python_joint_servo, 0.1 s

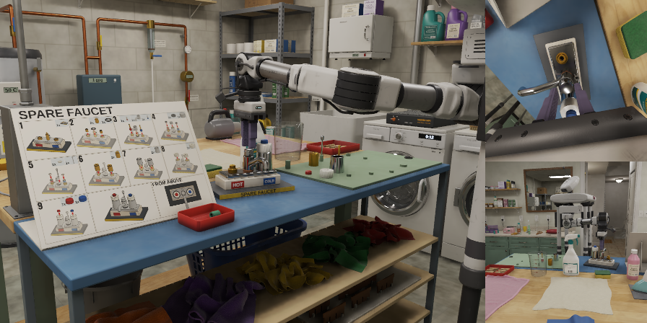R joints -82 96 82 81 86 99 97, 678 390 1001, 0 0 -100, 99 -11 0, 32. Torso joints 649. Base. Camera -339 1082 1208, 82 -54 -21, -55 -84 1
arm.servo_j([-1.432, 1.667, 1.438, 1.407, 1.499, 1.722, 1.699])
arm.gripper.move(0.032)
torso.move(0.649)
base.move(0.000, 0.000, 0.000)

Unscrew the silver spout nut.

arm.servo_j([-1.436, 1.649, 1.443, 1.418, 1.517, 1.711, 2.179])
